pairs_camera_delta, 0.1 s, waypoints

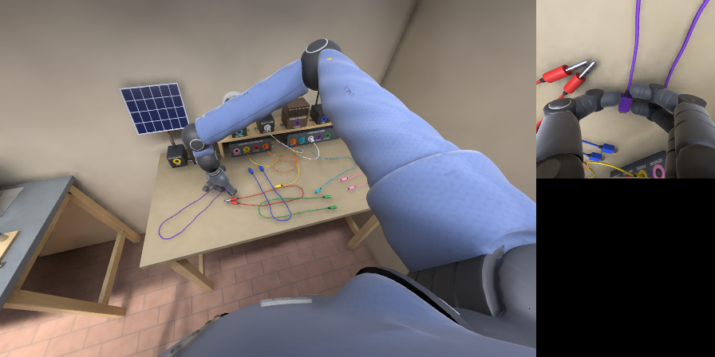R -212 57 884, 5 50 86, -84 -44 30, 13, tips 0 -19 158, 15 15 159, -15 19 160. Base. Head -15 49. Camera 1561, 0 -65 -76

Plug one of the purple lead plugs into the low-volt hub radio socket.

position x=+1 y=+1 z=+1 rotation rx=+0.2 ry=+0.2 rz=-0.3 grip=-13 thumb thumb_x=+0 thumb_y=+13 thumb_z=-8 index index_x=+0 index_y=-9 index_z=-4 middle middle_x=+0 middle_y=-12 middle_z=-5 | base forward=+0 left=+0 turn_left=+0.0 | head pan=+0.5 tilt=+0.0
